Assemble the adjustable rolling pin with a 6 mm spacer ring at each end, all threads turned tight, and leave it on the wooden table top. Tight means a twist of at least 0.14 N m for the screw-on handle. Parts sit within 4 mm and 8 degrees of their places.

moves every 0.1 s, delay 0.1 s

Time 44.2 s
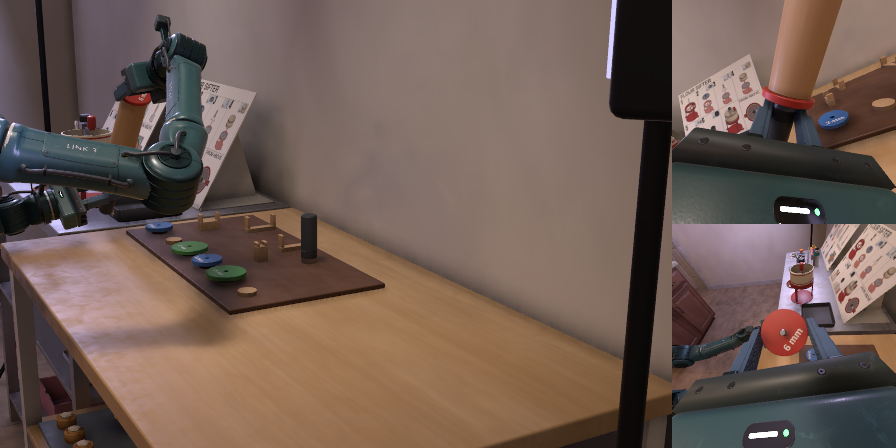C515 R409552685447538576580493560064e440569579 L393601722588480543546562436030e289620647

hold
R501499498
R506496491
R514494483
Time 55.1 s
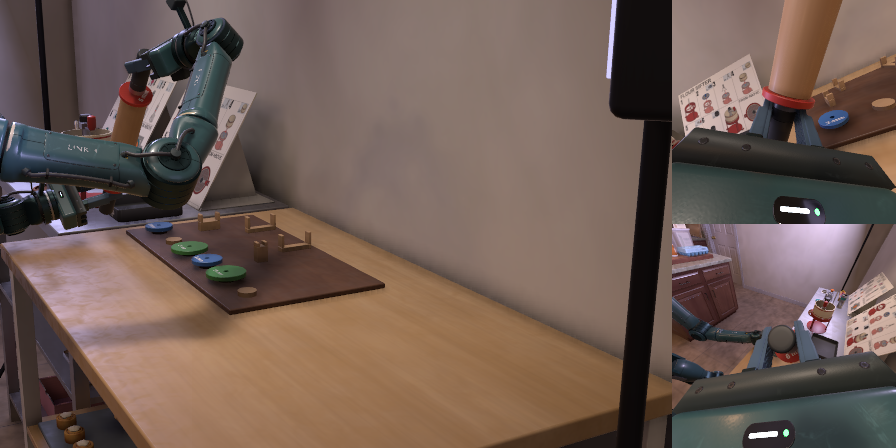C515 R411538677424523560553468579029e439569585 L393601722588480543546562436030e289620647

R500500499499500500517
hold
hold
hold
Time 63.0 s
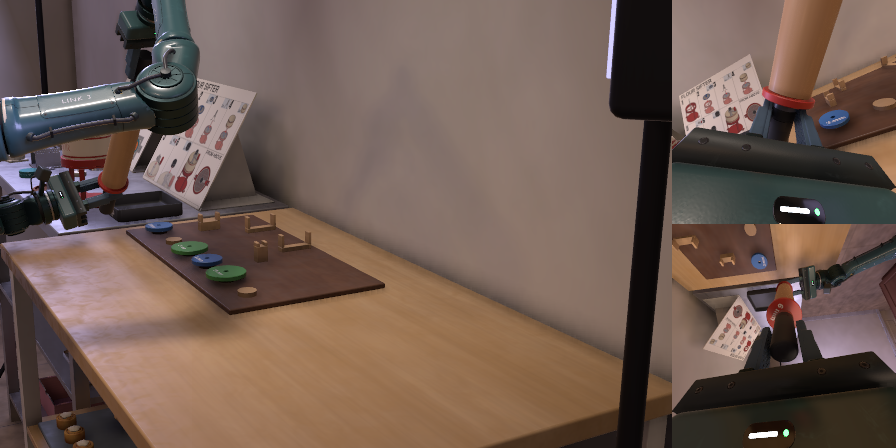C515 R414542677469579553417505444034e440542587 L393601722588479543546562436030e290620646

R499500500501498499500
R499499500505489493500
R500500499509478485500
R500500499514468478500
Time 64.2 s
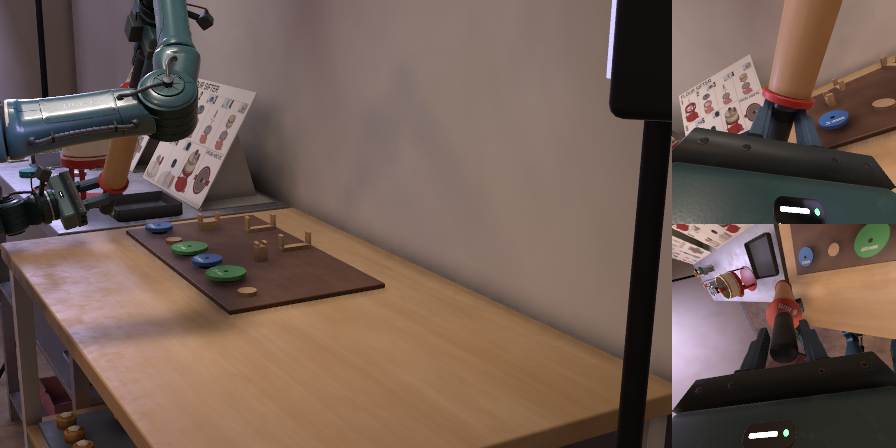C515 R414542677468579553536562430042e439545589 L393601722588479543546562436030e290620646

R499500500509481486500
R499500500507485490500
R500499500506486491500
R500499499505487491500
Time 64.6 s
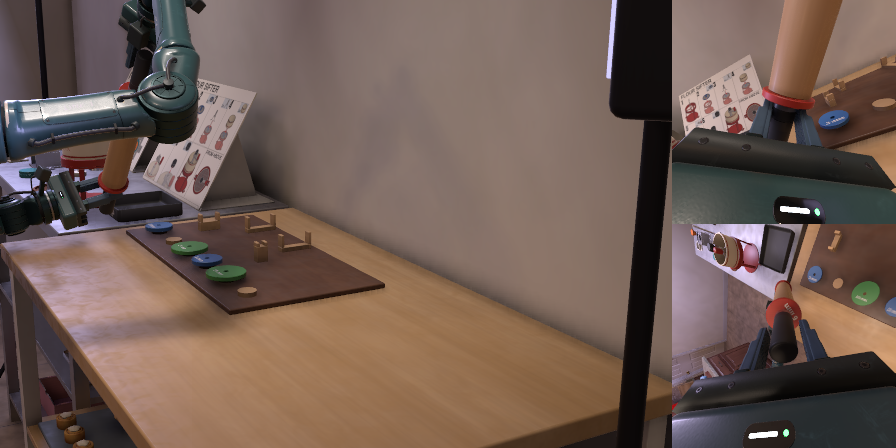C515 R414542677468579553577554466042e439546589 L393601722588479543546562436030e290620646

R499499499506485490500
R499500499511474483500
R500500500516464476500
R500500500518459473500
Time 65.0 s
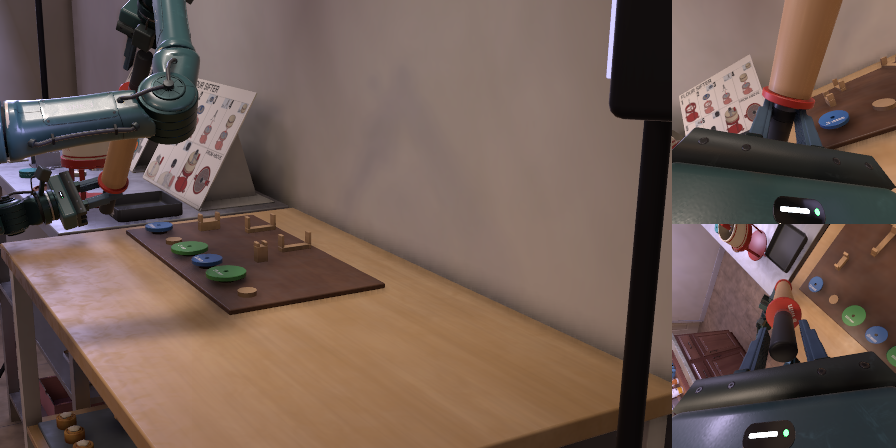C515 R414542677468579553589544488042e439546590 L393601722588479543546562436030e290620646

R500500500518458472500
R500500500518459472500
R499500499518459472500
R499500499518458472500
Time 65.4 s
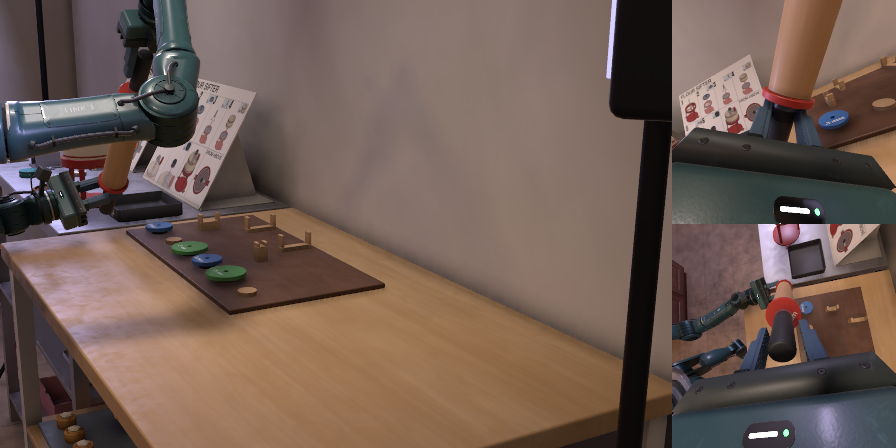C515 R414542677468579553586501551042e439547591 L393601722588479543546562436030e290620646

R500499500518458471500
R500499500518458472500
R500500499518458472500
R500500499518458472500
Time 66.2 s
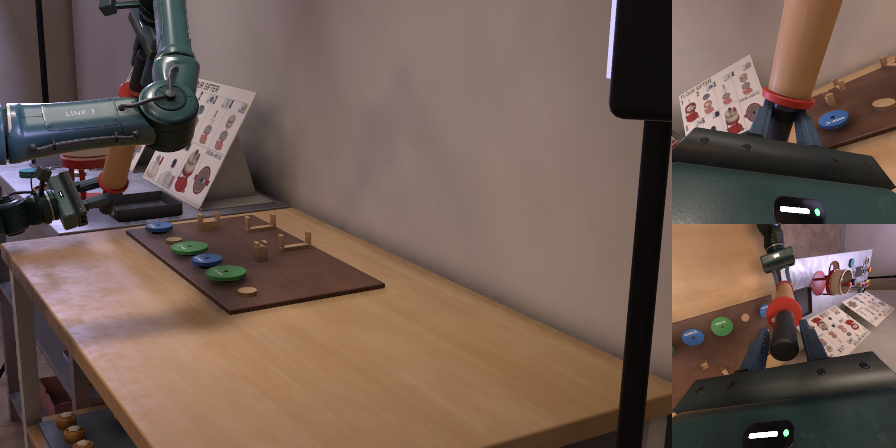C515 R414542677468579553458438566042e438549593 L393601722588479543546562436030e290620646

R500499499518459473500
R500499500515465477500
R500500500512473481500
R500500500507484489500
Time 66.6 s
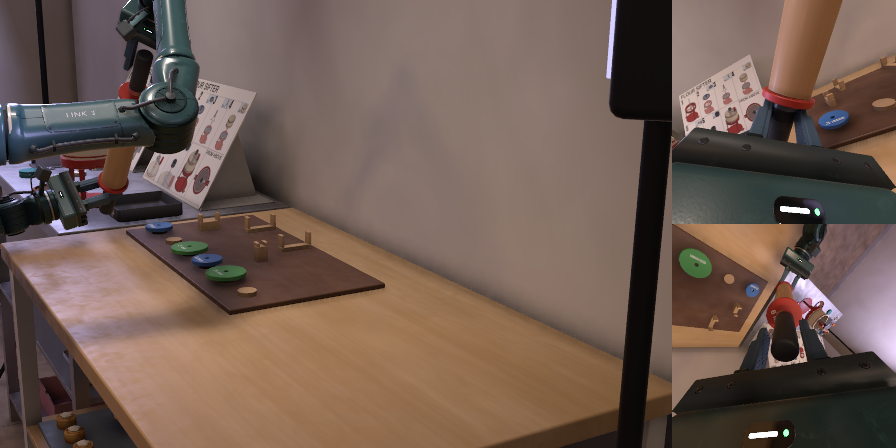C515 R414542677468579553408460504042e438550593 L393601722588479543546562436030e290620646

R500500499
hold
R499500499500501500476
hold
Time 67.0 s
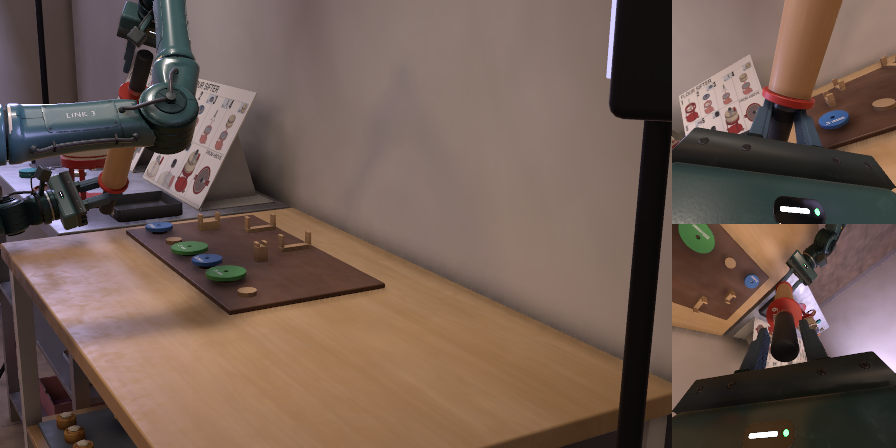C515 R414542677468579553406469488042e438550593 L393601722588479543546562436030e290620646

R500500500500500500500
hold
hold
hold
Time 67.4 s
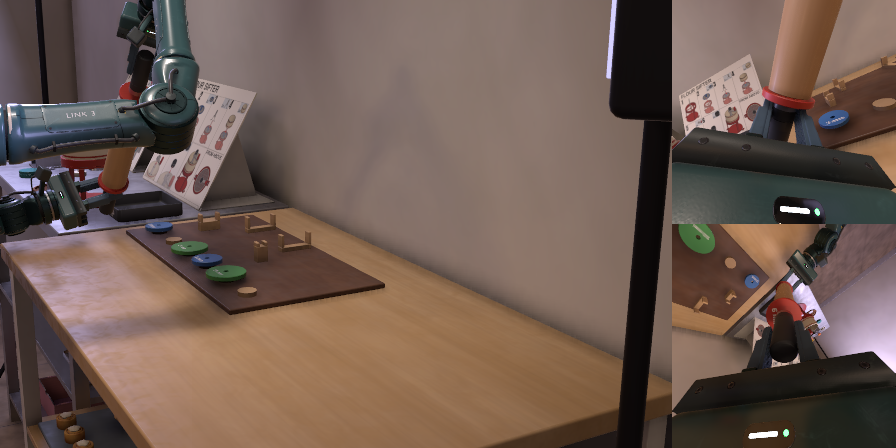C515 R414542677468579553405469489029e438550593 L393601722588480543546562436030e290620646

hold
R500499499495511507500
R500499499490523515500
R500500500486532522500
R500500500484538526500
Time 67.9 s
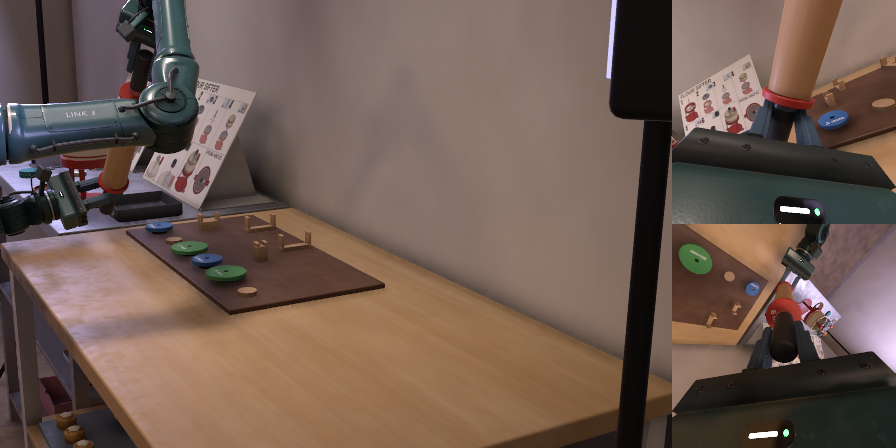C515 R414542677468579553409459506029e438550593 L393601722588480543546562436030e290620646

R500500500482541527500
R500499499482542528500
R500500499482543528500
R500500499481542527500e501494496
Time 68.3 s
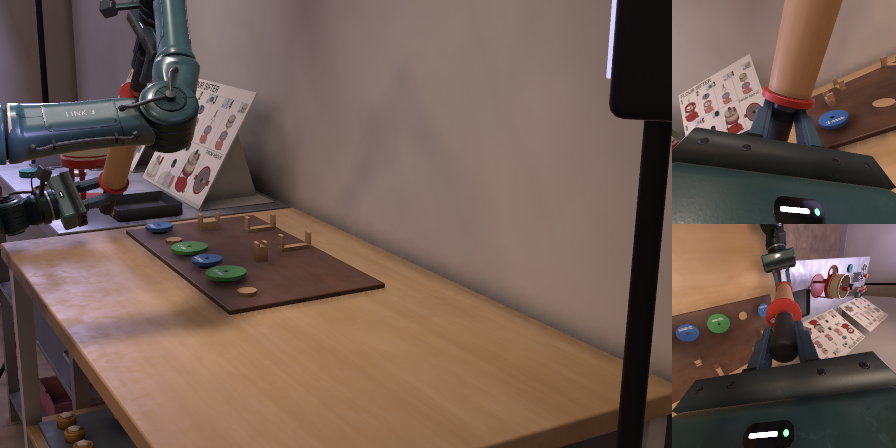C515 R414542677468578553453438563029e438549593 L393601722588480543546562436030e290620646

R500500500481542527500
R500500499481542527500
R500500499481542527500
R500500499481542527500
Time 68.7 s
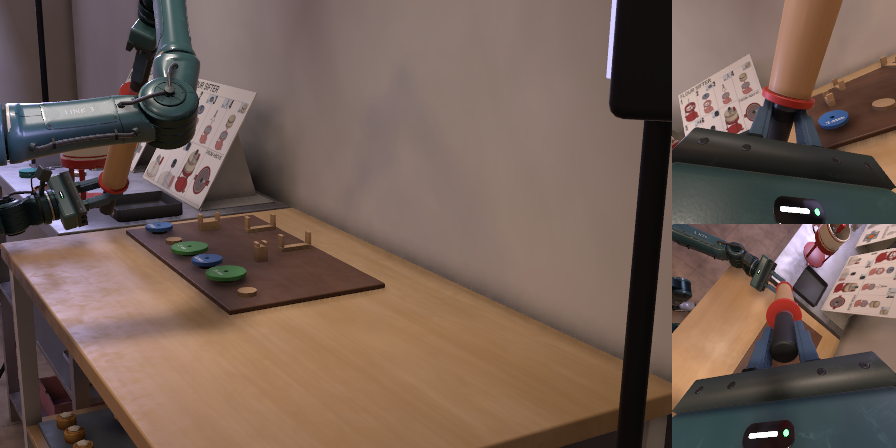C515 R414542677468578553535458583029e439548591 L393601722588480543546562436030e289621647

R500500499481542528500
R500501499480542528500
R500500499480542528500
R500500499480541527500
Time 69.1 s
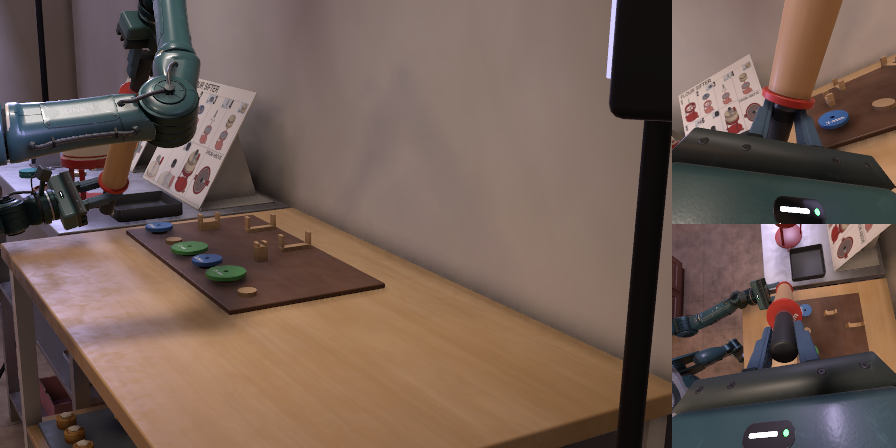C515 R414542677468578554588504547029e439547590 L393601722588480543546562436030e289621647

R500500499480541528500
R500501498480542528500
R500500498480541528500
R499500499480541528500
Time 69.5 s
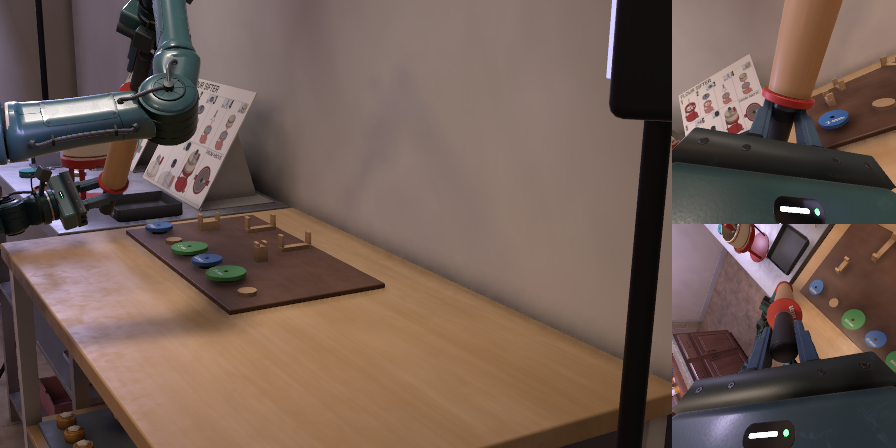C515 R414542677468578554590543491029e439546589 L393601722588480543546562436030e289621647

R499500499480541528500
R499500499481541528500
R500500498481541529500
R500500499481540528500
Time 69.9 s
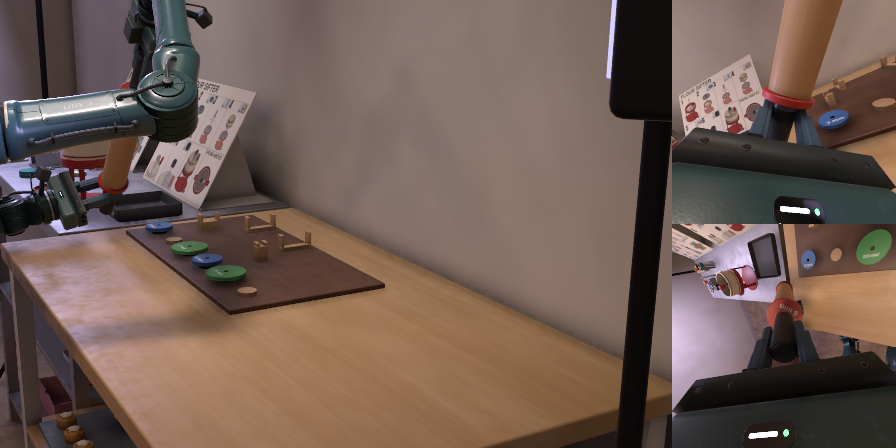C515 R414542677469578554533562429029e439545588 L393601722588479543546562436030e289621647

R499500499486530521500
R499499499491519513500
R499499499493514510500
R500500499493513510500
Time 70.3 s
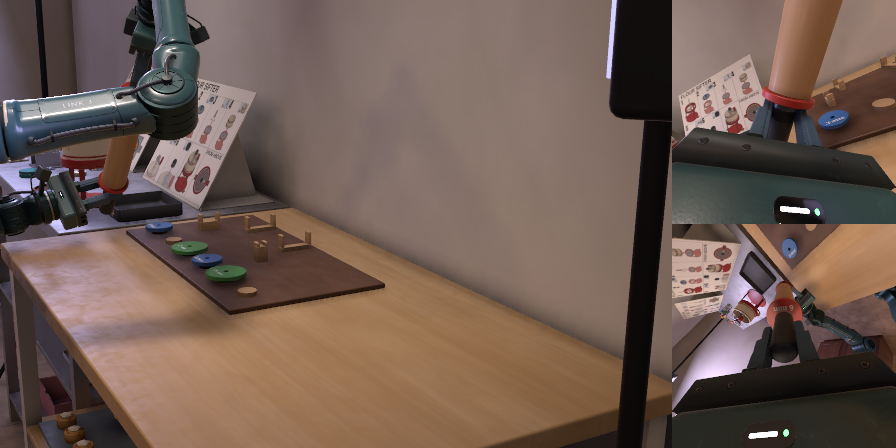C515 R414542677469578554483551416029e440544588 L393601722588479543546562436030e289621647

R500500499493513510500
R499500499493513510500
R499499499493513509500
R499499499493513509500
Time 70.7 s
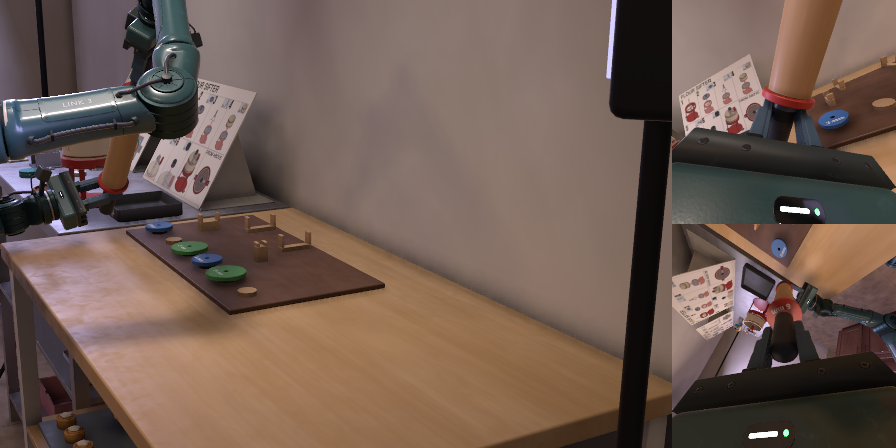C515 R414543677469579553459540418029e440544588 L393601722588480543546562436030e289621647

R500500499494513510500
R500500499494513510500
R500500499493513510500
R499499500493514510500
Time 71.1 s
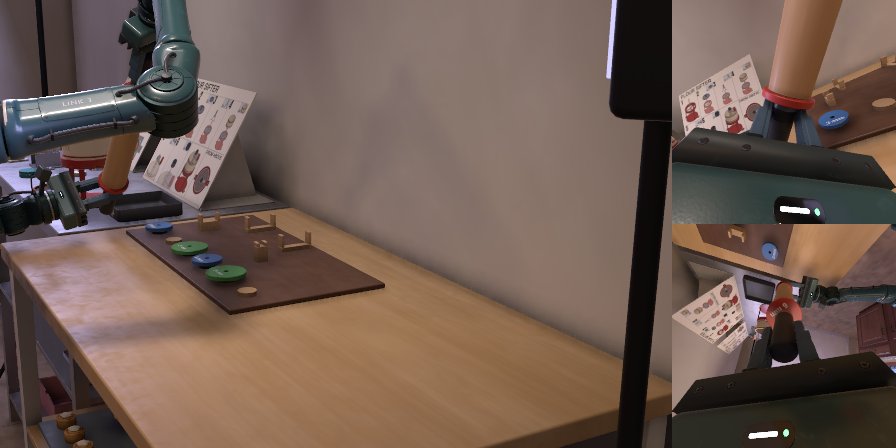C515 R414543677469579553438525426029e440543587 L393601722588480543546562436030e289621647

R499499499492518513500
R499499499490521515513
R500499499493514510500
hold
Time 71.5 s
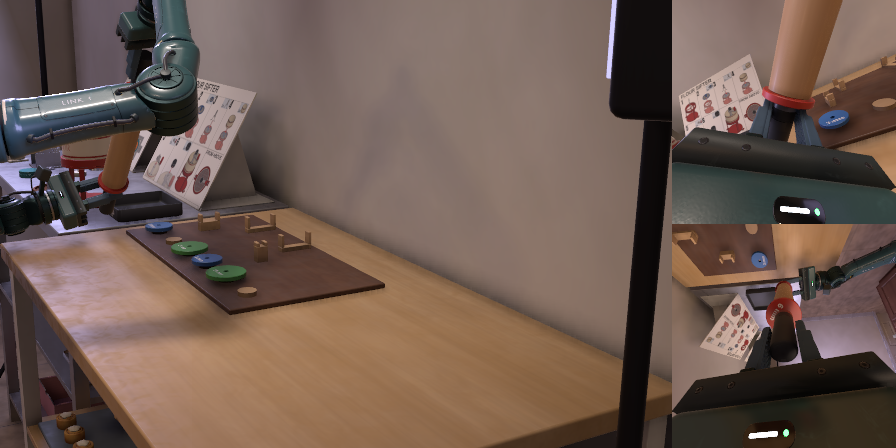C515 R414542677468579553417504444037e440542587 L393601722588479543546562436030e289621647

R500500500500501501500
R499500500501498499500
R499500499505489492500
R500500499509478485500
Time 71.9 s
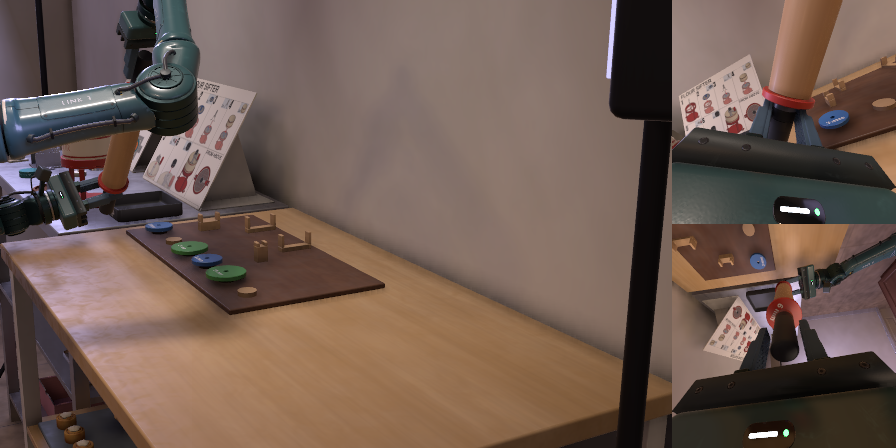C515 R414543677468579553417503445042e440542587 L393601722588479543546562436030e290621647

R500500499514468479500
R500500500517462474500
R500500500518459472500
R499499500517460473500
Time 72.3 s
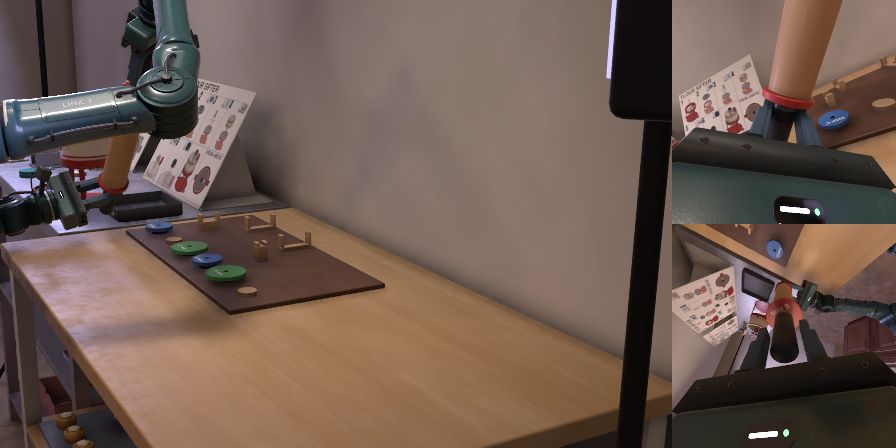C515 R414543677468579553462541417042e440544588 L393601722588479543546562436030e290621647

R499500500513470480500
R500500499508480487500
R500500499506485490500
R500499500506487491500
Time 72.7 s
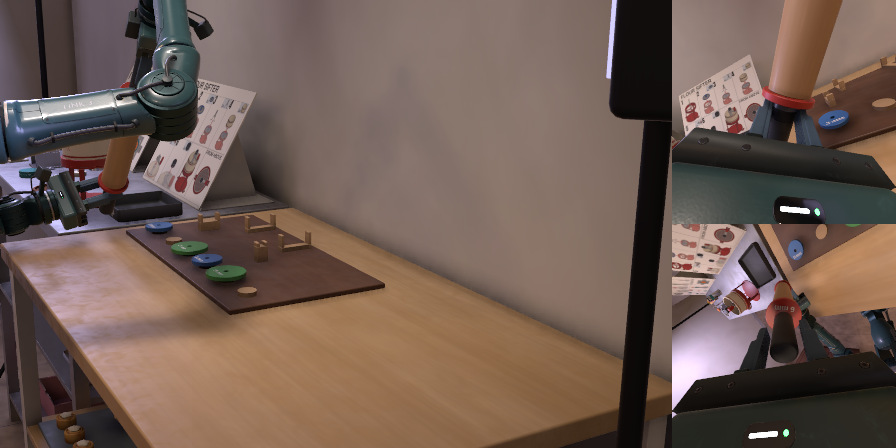C515 R414543677468579552511558419042e439544589 L393601722588479543546562436030e290621647

R499500500506487491500
R500500499507484489500
R500500499511475483500
R500499500516465476500
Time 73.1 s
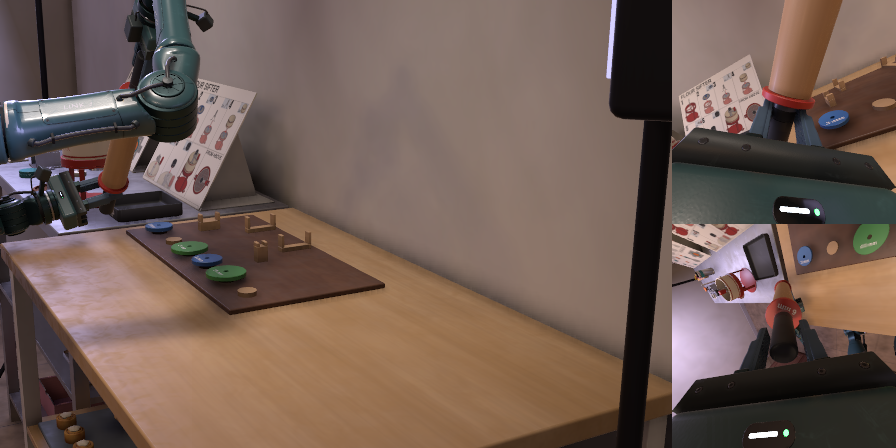C515 R414543677468579553534561428042e439545589 L393601722588479543546562436030e290621647

R499499500518459472500
R499500499518458472500
R500500499518458472500
R500500500518458472500
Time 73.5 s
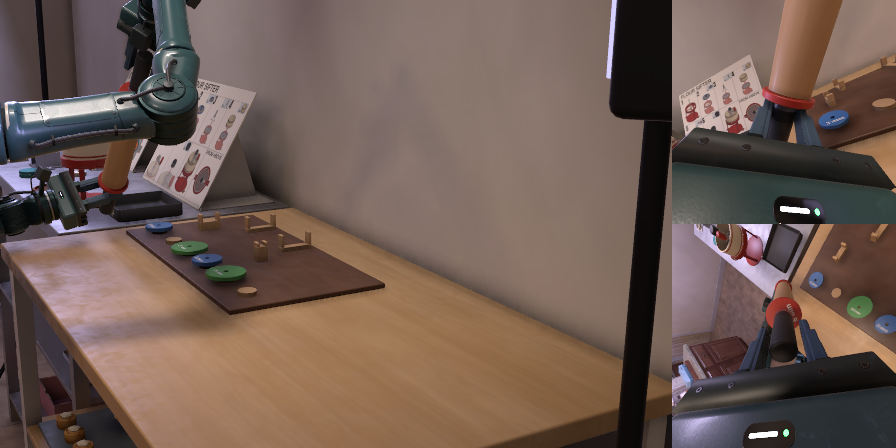C515 R414543677468579553584549478042e439546590 L393601722588479543546562436030e290621647

R499499500518458472500
R499500500518458472500e500499500
R500500499518458471500
R500499499518459472500
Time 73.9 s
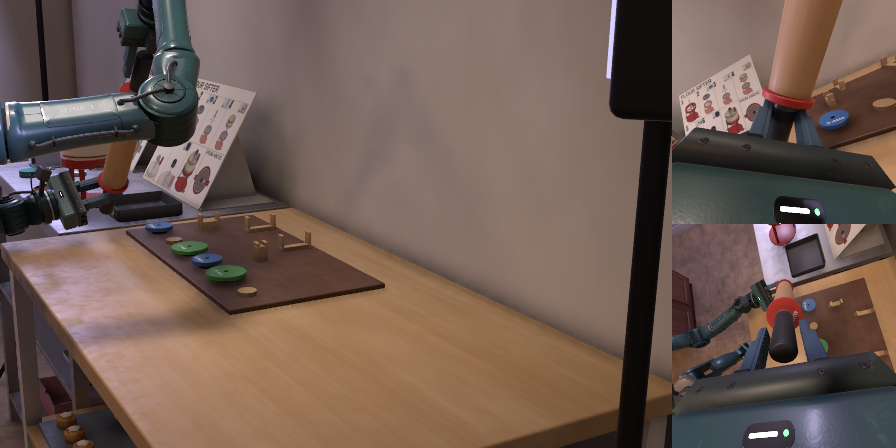C515 R414543677468579552586501551042e439547591 L393601722588479543546562436030e290621647

R500500500518458472500
R500500500518458472500
R500500499518458472500
R499499499518458472500
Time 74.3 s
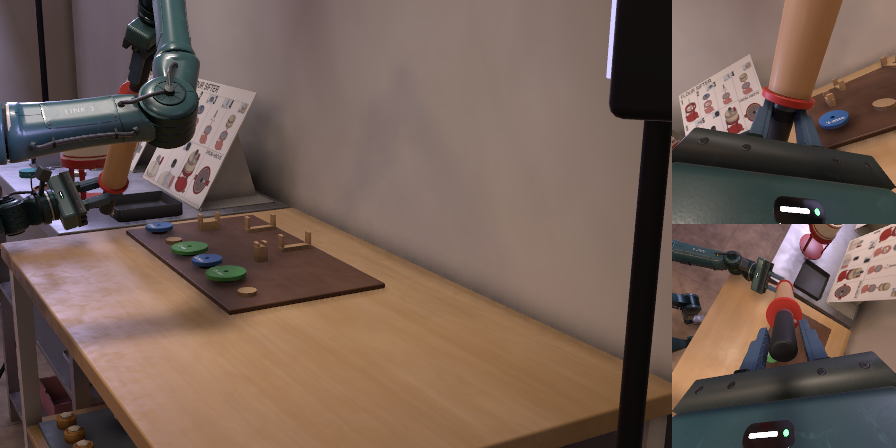C515 R414543677468579553532456584042e439548591 L393601722588479543546562436030e290620646

R499499500518458472500
R500500500518458472500
R500500500518458472500
R500500500518458472500
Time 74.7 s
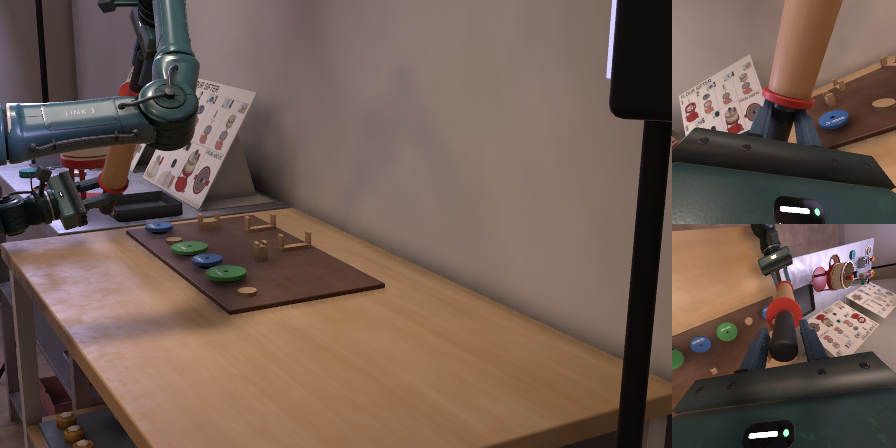C515 R414543677468579553458438566042e438549592 L393601722588479543546562436030e290620646

R500500499518458472500
R499500499518460472500
R499499500515465476500
R500499500512472481500
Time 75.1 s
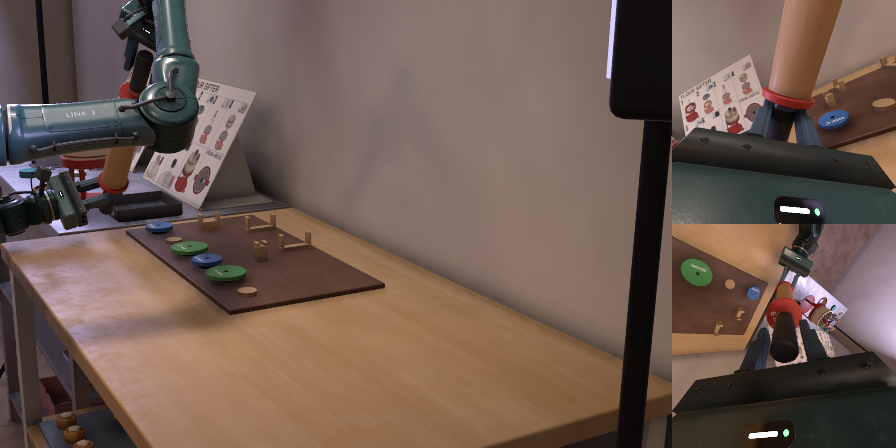C515 R414543677468579553410457510042e438550593 L393601722588479543546562436030e290620646

R500499500507484490500
R500500499
hold
R500500499500500500476
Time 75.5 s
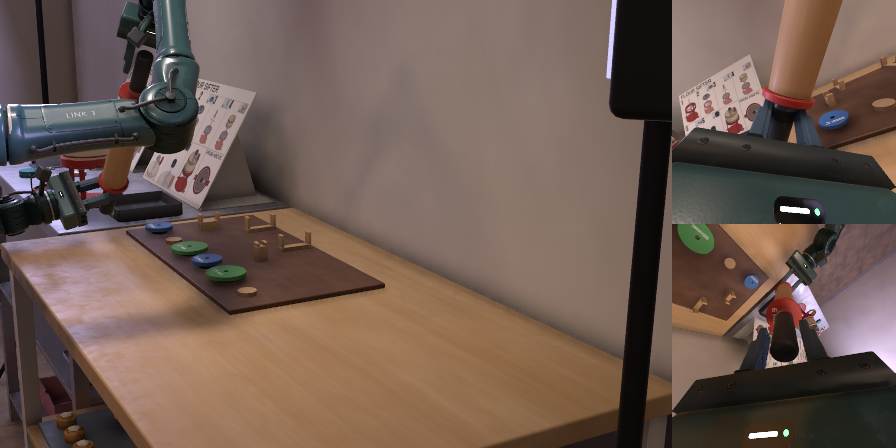C515 R414543677468579553406469488042e438550593 L393601722588479543546562436030e290620646

hold
hold
hold
hold
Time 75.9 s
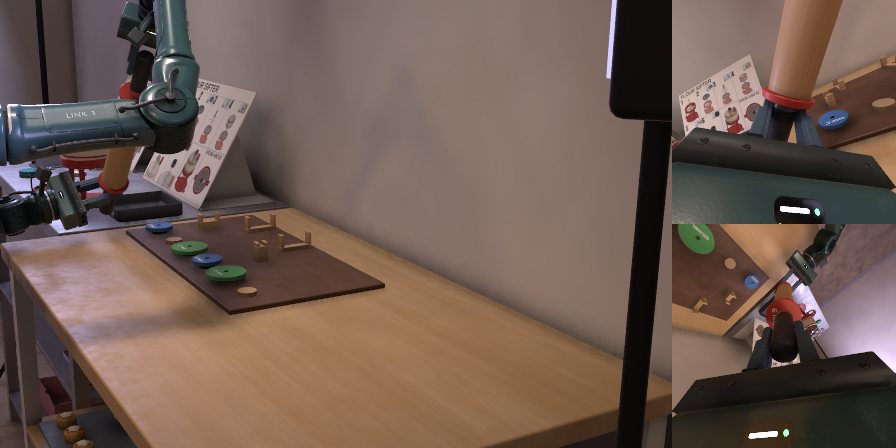C515 R414543677468579553406469488029e438550593 L393601722588479543546562436030e290620646

hold
R499499500495511507500
R499499500490523515500
R500500500486533521500
R500500499484539525500
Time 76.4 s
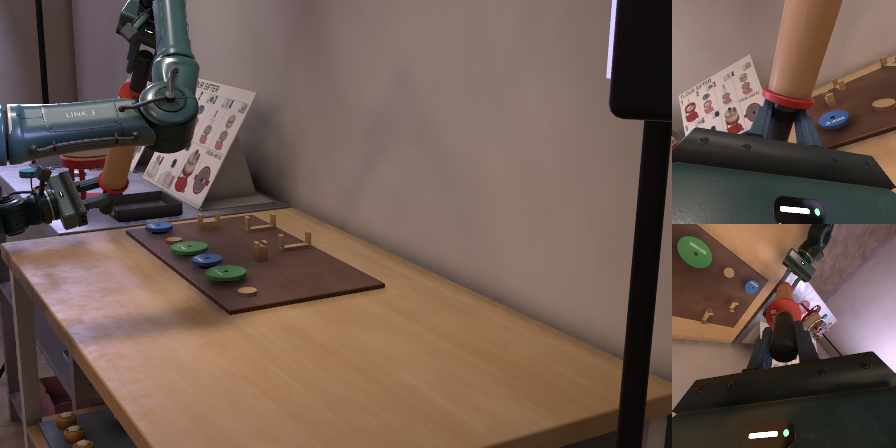C515 R414542677468579553408462501029e438550593 L393601722588479543546562436030e290620647

R500500499482542527500
R500500500482542527500
R501500500481542527500
R501500500481542527500
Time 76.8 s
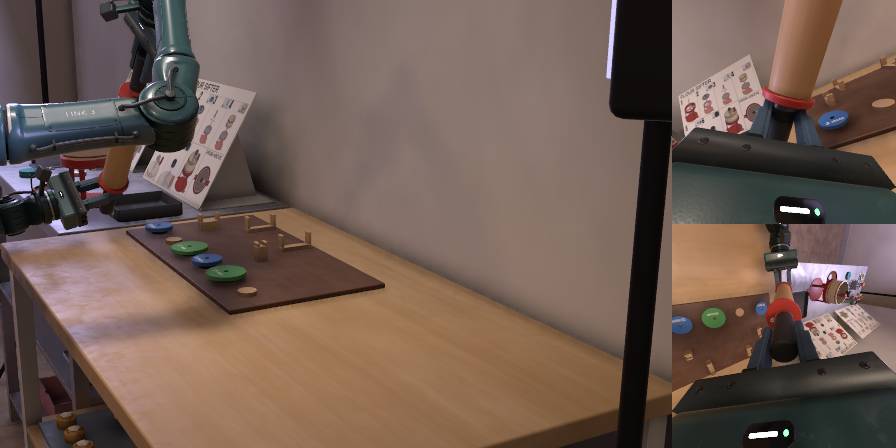C515 R414542677467578553445439557029e438549592 L393601722588479543546561436030e290620647

R500500499481543527500
R500501499481543527500
R500501499481542527500
R501501499480542527500
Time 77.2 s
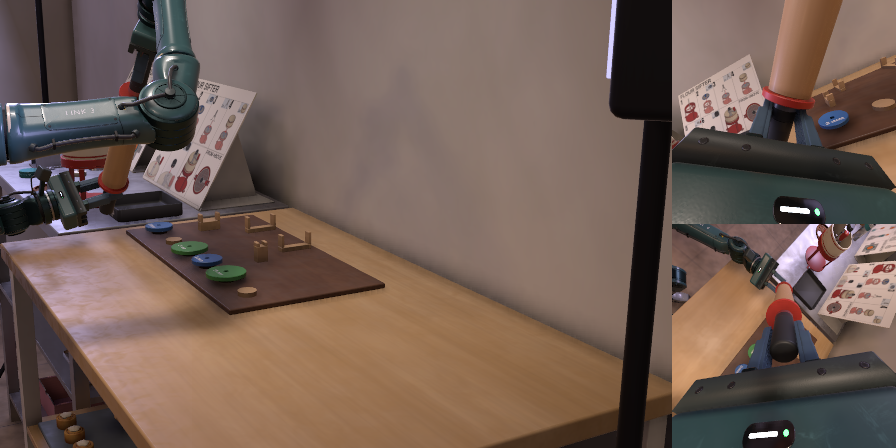C515 R414542678467578554527453584029e439549591 L393601722588479543546561436030e290620647

R500500499480542527500
R500500499480542527500
R500500499480542528500
R500501499480542528500
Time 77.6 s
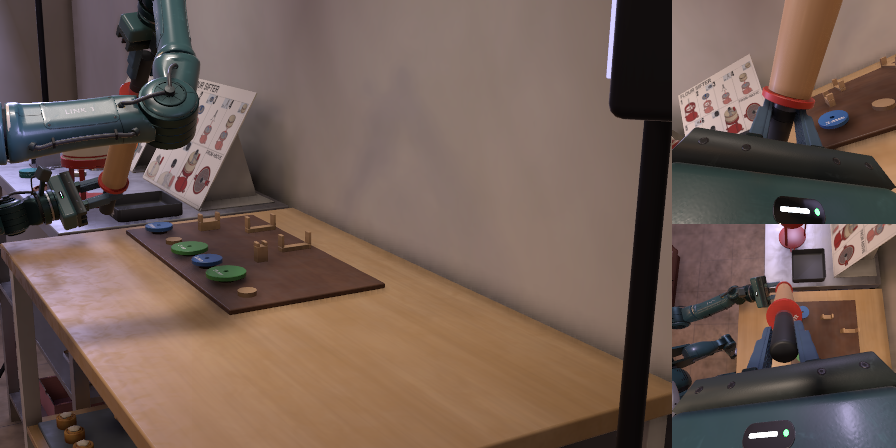C515 R414542678468578554584497554029e439548591 L393601722588480543546561436030e290620647

R499501498480541528500
R499500498480541528500
R499500499480541528500
R500500499480541528500
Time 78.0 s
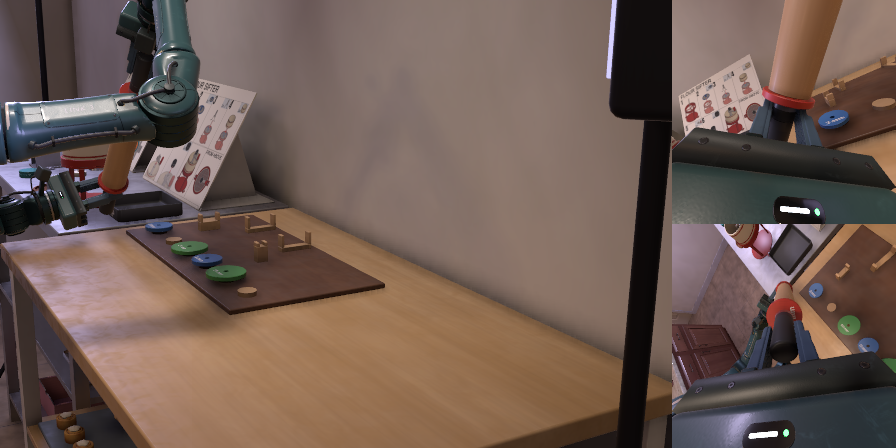C515 R414543678468578554590543490029e439547590 L393601722588479543546562436030e290620647

R500500499481541528500e500494498
R499500499481541528500
R499500499481541529500
R499500499481542529500
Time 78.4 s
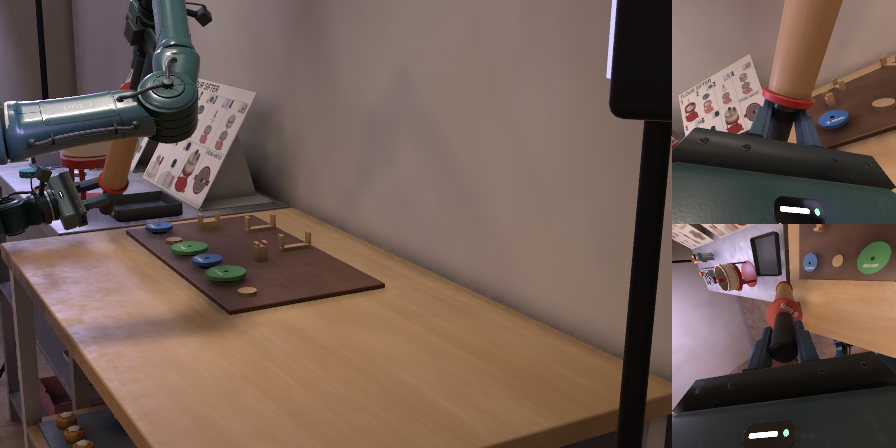C515 R414543678469578554541562433029e439545589 L393601722588479543546562436030e289621647

R500500499481541529500
R499500499481541529500
R499500499481541529500
R499499499482540528500
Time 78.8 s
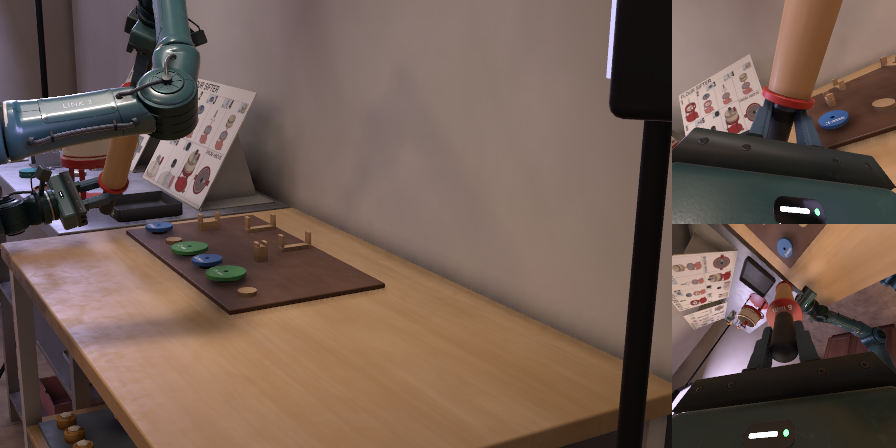C515 R414543677469578553466543416029e440544588 L393601722588479543546562436030e289621647

R500499500484535524500
R500500500488527519513
R499500499493515511500
hold
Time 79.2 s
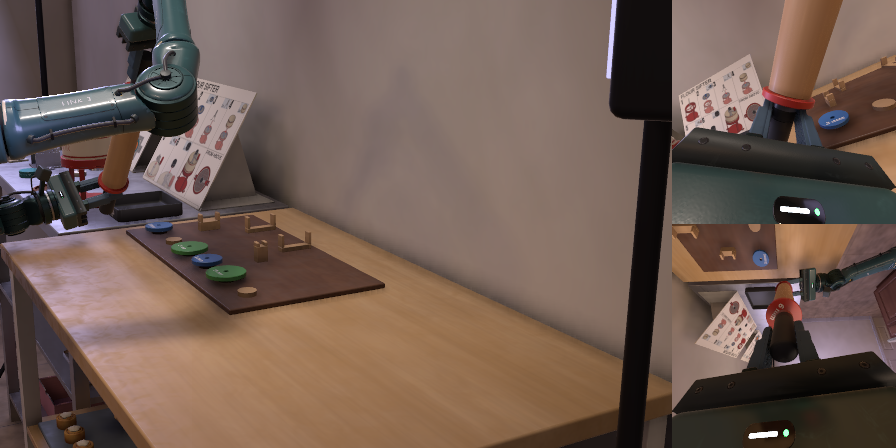C515 R414543678468579553421509439029e440543587 L393601722588480543546561436030e289621647

hold
R500500500500500500500
R500500500
hold
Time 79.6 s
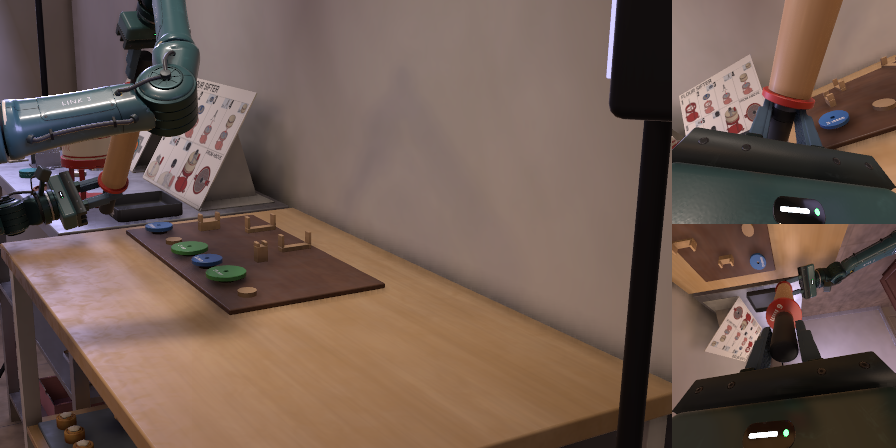C515 R414543677468579553416502446032e440543587 L393601722588479543546562436030e289621647

hold
R499499499500498499500
R500499499504489493500
R500499500510478485500
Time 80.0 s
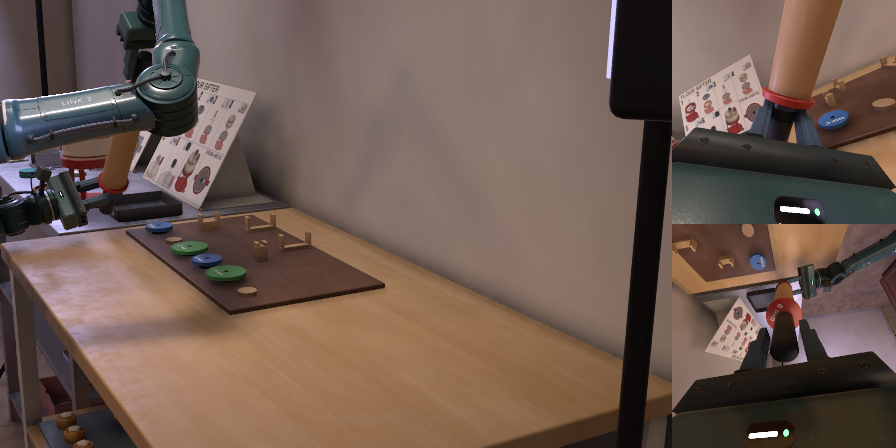C515 R414543677468579553416503445042e440542587 L393601722588479543546562436030e289621647

R500500500514468478500
R499500499517462474500
R499500500518459472500
R500500500518458472500
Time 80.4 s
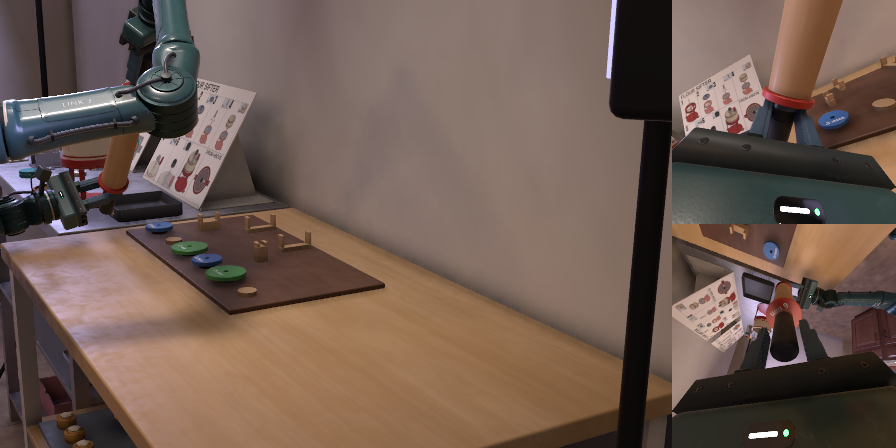C515 R414543677468579553453535419042e439544588 L393601722588479543546562436030e289621647

R500500500518458472500
R500500499518458472500
R499499499518458472500
R500499500518459472500
